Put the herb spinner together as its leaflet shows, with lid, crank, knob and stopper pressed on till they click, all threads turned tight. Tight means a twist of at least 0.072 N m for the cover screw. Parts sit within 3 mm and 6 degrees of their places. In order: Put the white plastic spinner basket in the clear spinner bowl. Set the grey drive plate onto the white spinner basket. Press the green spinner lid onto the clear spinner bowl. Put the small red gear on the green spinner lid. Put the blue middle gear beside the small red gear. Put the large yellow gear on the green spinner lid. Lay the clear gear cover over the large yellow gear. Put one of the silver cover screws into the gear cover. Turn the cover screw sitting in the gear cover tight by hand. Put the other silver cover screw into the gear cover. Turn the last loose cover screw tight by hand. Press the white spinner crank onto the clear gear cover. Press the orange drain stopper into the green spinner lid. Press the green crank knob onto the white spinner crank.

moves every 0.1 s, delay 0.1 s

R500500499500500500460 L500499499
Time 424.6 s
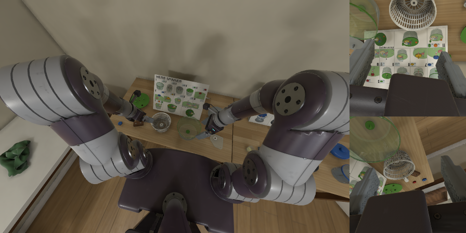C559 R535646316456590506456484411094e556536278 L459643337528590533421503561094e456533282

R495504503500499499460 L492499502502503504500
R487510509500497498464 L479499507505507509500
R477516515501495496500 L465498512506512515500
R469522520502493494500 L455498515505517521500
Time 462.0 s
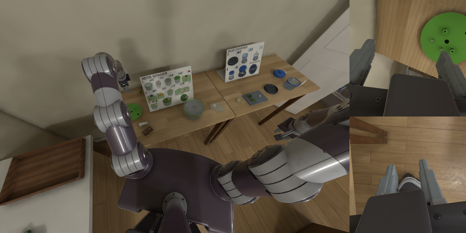C559 R637640308529594518554500416034e579538271 L412656409488593535535536414094e438565334

L498518490498473490500
L497519490499471490500
L497520489498470490500
L498520489498470490500
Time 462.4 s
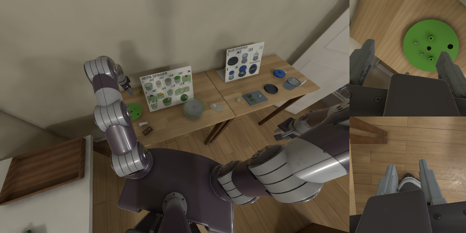C559 R637640308529594518554500416034e579538271 L411664406490595529570527434094e436569336

L498520489498470491500
L497519489498470492500
L497519489498470492500
L498519489497469493500
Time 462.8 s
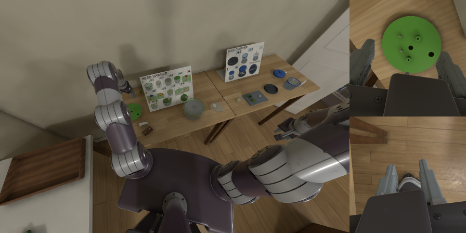C559 R637640308529594518554500416034e579538271 L410673402492597521595514473094e434575338

L498519489497469494500
L498520489497469494500
L497519490497469494500
L497519489497469495500
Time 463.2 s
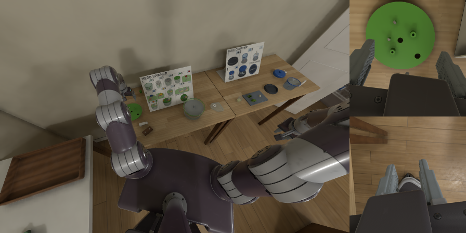C559 R637640308529594518554500416034e579538271 L409682397494599513598503520094e432581340

L498519489497469496500
L498519489496469496500
L498519490496470496500
L498520490497472498500
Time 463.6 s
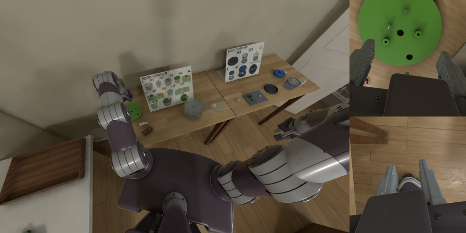C559 R637640308529594518554500416034e580538271 L408691393498600505577499563094e429589342

L498521491497476499500
L499521494498486499500
L500519497500495499500
L500511498
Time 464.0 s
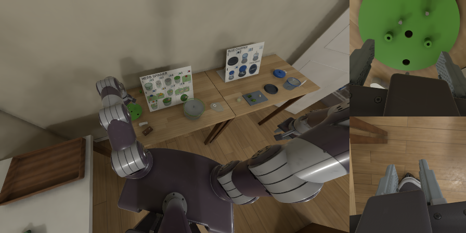C559 R637640308529594518554500416034e580538271 L407701390500600500551500586094e428597343

L500503499500500500500
hold
hold
hold
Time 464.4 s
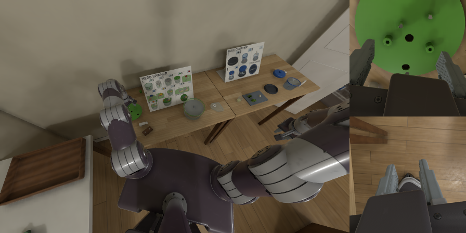C559 R637640308529594518554500416034e579538271 L407704390500600500550500586094e427600343

hold
hold
L501499500
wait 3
L500509499
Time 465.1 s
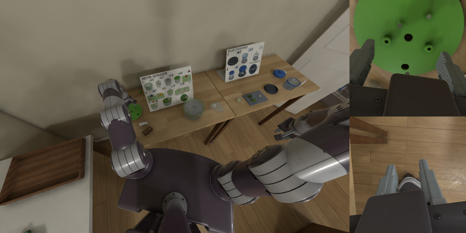C559 R637640308529594518554500416034e580538271 L407704390500600500550500586094e427600343

L501519500
L501520500
L500515499
L500508499
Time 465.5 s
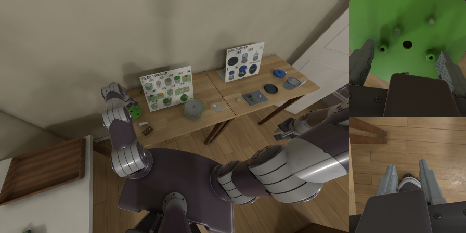C559 R637640308529594518554500416034e580538270 L408712390500600499550500586094e428606344

hold
hold
L500499499501500500460
L500499499501500500460
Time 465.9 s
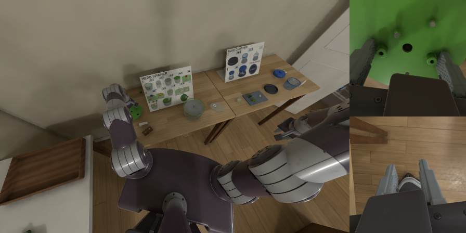C559 R637640308529594518554500416034e579538271 L408713390500600500550500586094e427608344

L500499499500500500460
L500499499500500500490
L501499499500500500490
L501499499500500500490
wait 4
L500488498500501500500
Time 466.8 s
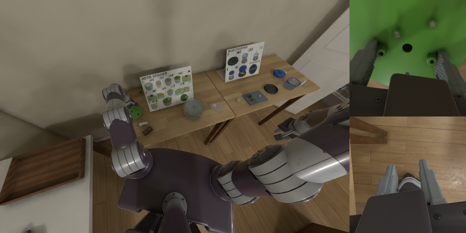C559 R637640308529594518554500416034e580538271 L408713390500600500550500586087e427608344

L503476497500502500500
L510467493500504500500
L518463488500508500500
L525462484499512500500
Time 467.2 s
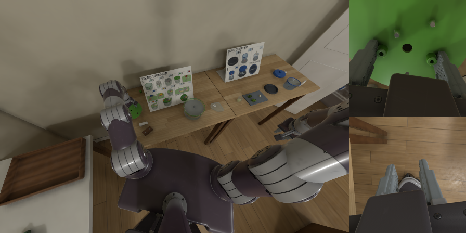C559 R637640308529594518554500416034e580538270 L410705389500600501553499585087e429598343

L531464481499514500500
L532466480499515500500
L532467481499515499500
L533469482499516499500
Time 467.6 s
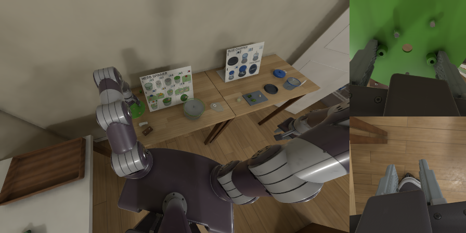C559 R637640308529594518554500416034e579538271 L422689382499600501569500572087e436579339

L534472485499518499500
L535476488499519499500
L536480492500520500500
L538484496500522500500
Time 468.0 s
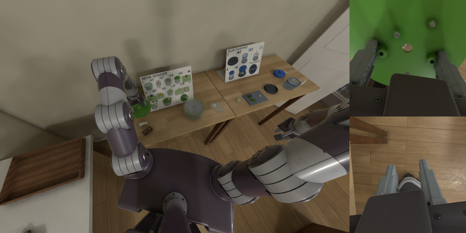C559 R637640308529594518554500416034e579538271 L436678375500600501586500552087e445565334

L538489499499524499500
L537493503499525499500
L535497505500524499500
L528499506500519499500
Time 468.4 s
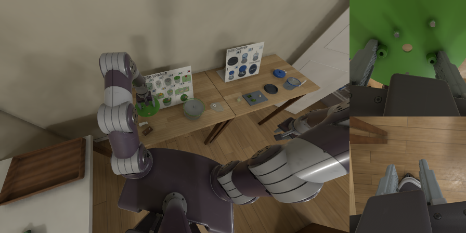C559 R637640308529594518554500416034e579538271 L453673375500600500598500518087e455561332

L520500505500513500500
L510500502501507500500
hold
hold
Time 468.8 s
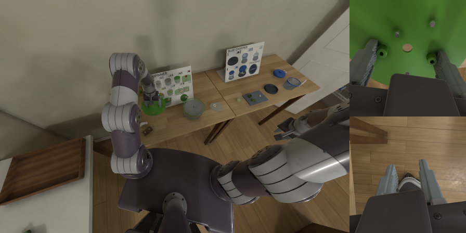C559 R637640308529594518554500416034e579538270 L462673377500600500600500497087e461562333

hold
hold
hold
hold
L499499500
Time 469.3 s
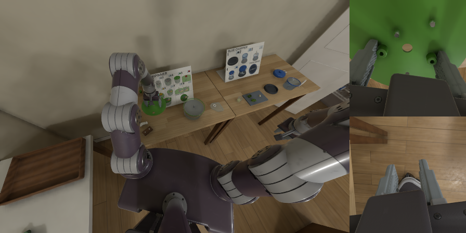C559 R637640308529594518554500416034e579538271 L462673377500600501600500497087e461562333

hold
hold
hold
B501497500
B504486500
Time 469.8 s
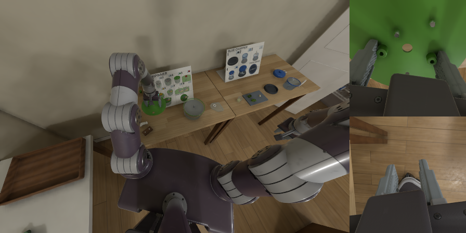C559 R637640308529594518554500416034e579538271 L462673377500600501600500497087e461562333

B509473501
B513461501
B515451501
B516446501
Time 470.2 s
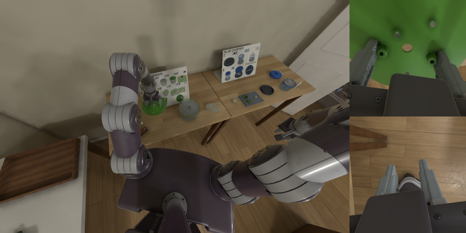C559 R638640308529594518554500416034e579538271 L464673378500600501600500497087e460562333

B517446502
B516451502
B513460501
R493496499500500499500 B509471500
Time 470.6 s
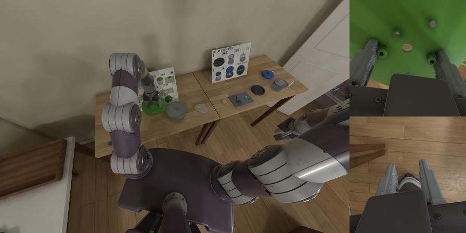C559 R636641308528594518554500416034e575538270 L461673377499600501600501497087e456562333

B505485500
L496499498500500499500
R496497498
hold
